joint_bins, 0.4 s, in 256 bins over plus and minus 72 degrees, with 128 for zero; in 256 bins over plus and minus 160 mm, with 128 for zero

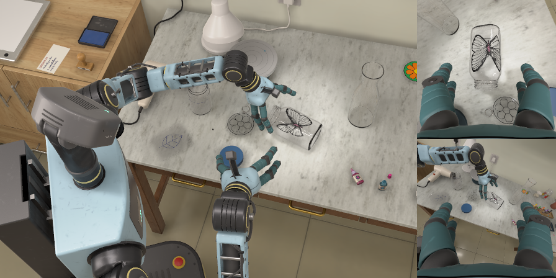R joints 36 20 -25 137 60 -89 77, 396 14 354, 35 78 -52, 94 -24 26, 112, tips 19 -66 131, 19 66 131, -19 66 131, -19 -66 131. L joints 18 43 -14 104 49 -77 59, 552 287 121, 48 -21 -85, -72 -65 -24, 112, tips 19 66 131, 19 -66 131, -19 -66 131, -19 66 131. Torso joints 649. Camera 264 -606 1501, 4 52 -85, 97 -22 -9

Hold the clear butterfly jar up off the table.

128 128 128 128 128 128 128 255 128 128 128 128 128 128 128 128 128 128 128 128 133 120 120 111 122 138 122 224 128 122 128 128 133 128 128 133 128 128 123 128 128
